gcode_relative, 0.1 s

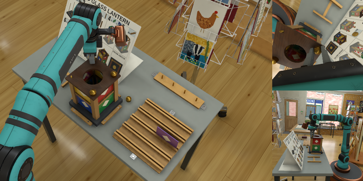R 622 215 213, 0 0 -100, 74 67 0, 24. Camera 78 -397 1172, 46 32 -83, 62 -78 4

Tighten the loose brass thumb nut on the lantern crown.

G91 G1 X0.0 Y0.0 Z0.0 A0.0 B0.0 C-12.1 S0.1
